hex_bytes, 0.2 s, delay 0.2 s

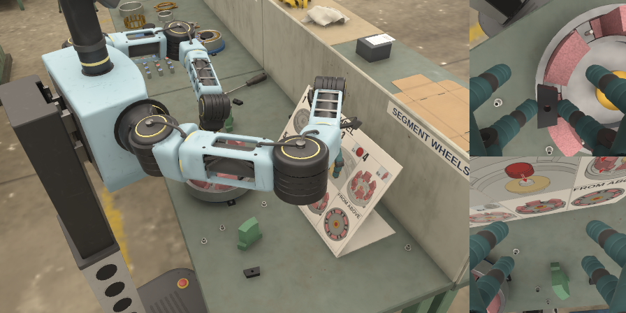R 179 714 778, 0 100 0, 23 0 -97, 66, tips 19 -41 131, 19 41 131, -19 41 131, -19 -41 131. L -147 774 854, -26 96 5, 18 0 98, 64, tips 19 40 131, 19 -39 131, -19 -16 131, -19 16 131. Base. Camera 919, -5 65 76, 100 7 0

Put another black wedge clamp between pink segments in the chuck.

8008008008008008006968008008008008008008008008008008008007E87FF8368008008006E3800800800800800800800800800800800800800800800
